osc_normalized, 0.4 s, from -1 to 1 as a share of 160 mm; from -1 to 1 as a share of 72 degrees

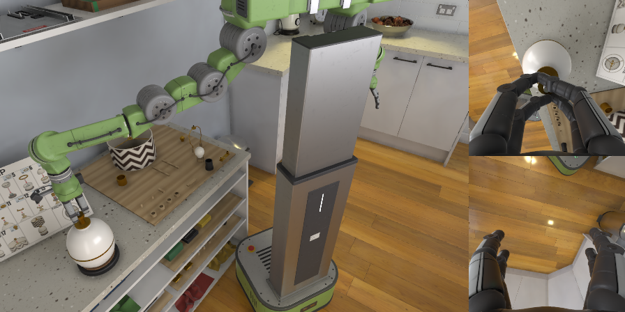R 232 -543 938, 0 0 -100, 71 71 0, 126, tips 18 -74 147, 18 74 147, -18 74 147, -18 -74 147. L 13 802 996, 0 0 -100, 97 26 0, 0, tips 20 -7 141, 18 -14 149, -18 2 142, -18 10 148. Base. Camera -821 638 1734, 72 -32 -61, -42 -90 -3

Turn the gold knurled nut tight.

[0.000, 0.000, 0.000, 0.000, 0.000, 0.000, -1.00, 0.000, 0.000, 0.000, 0.000, 0.000, 0.000, 0.000, 0.000, 0.000, 0.000, 0.000, 0.000, 0.000, 0.000, 0.003, 0.005, 0.000, -0.311, 0.99, 0.000, 0.024, 0.004, 0.000, -0.006, 0.006, 0.000, -0.016, 0.012, 0.000, 0.010, 0.009, 0.000, 0.000, 0.000]
